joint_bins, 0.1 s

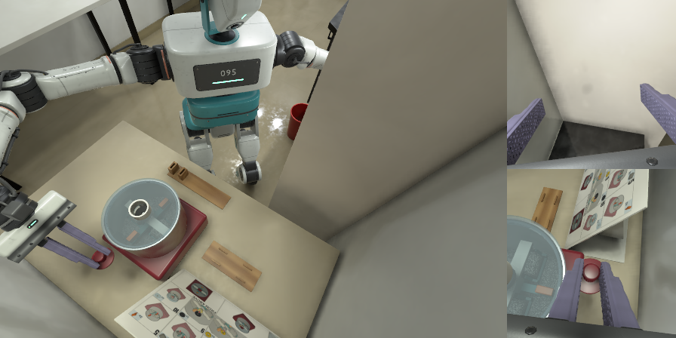R joints 113 70 -102 76 -61 72 -41, 572 -403 1029, 43 44 -79, 72 -70 1, 22. L joints -5 66 60 119 -74 91 -5, 393 391 1137, 72 -46 -52, -50 -86 6, 128. Torso joints 300. Base. Camera 743 -131 1627, -45 20 -87, 27 96 8

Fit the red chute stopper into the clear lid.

133 136 131 145 124 131 140 1 128 128 128 128 128 128 128 255 128 128 128 128
